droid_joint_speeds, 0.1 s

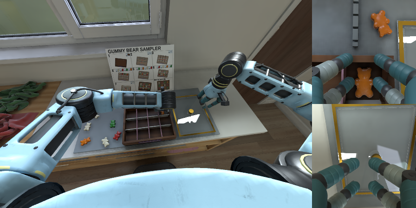R joints 59 74 -59 123 84 -95 -43, 394 -294 159, 0 0 -100, 0 100 0, 11, tips 19 -13 131, 19 14 131, -19 14 131, -19 -14 131. L joints 75 1 -100 89 -133 80 6, 463 -89 58, 45 -2 -89, 1 -100 3, 26, tips 18 20 131, 19 -22 131, -19 -21 131, -19 21 132. Torso joints 705. Base. Camera 124 -10 593, 56 -6 -83, -11 -99 0

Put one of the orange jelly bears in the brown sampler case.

[0.00, 0.00, 0.00, 0.01, 0.00, 0.00, 0.01, 0.90, 0.000, 0.000, 0.000, 0.000, 0.000, 0.000, 0.000, 0.000, 0.000, 0.000, 0.000, 0.000, 0.21, 0.23, 0.19, 0.37, 0.24, 0.23, -0.06, 0.76, 0.000, 0.000, 0.000, 0.000, 0.000, 0.000, 0.000, 0.000, 0.000, 0.000, 0.000, 0.000, 0.000, 0.000, 0.000, 0.00]
